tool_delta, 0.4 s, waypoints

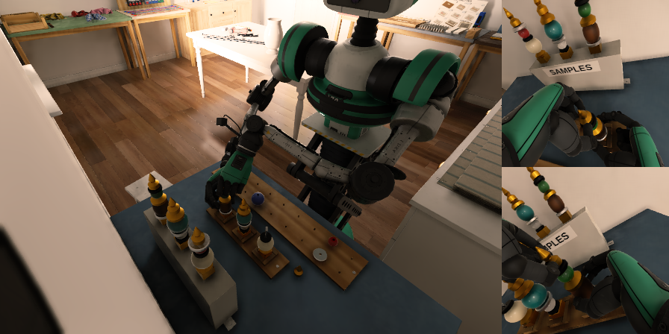R -84 635 553, 34 34 -88, -93 1 -36, 33, tips 15 20 124, 24 68 125, 6 69 125, -10 43 56, -22 42 51. L -78 569 547, -26 96 7, 34 3 94, 12, tips 18 -27 107, 18 -64 108, 7 -44 74, -9 -40 66, -21 -39 60. Base. Camera 702, 0 66 76, 100 -1 0

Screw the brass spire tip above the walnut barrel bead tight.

R500500500500500500485t502530491i498487496m500487495r501499500l501499501 L500500501489501539488t500489495i502511494m500500497r499500497l500500497 B500500500
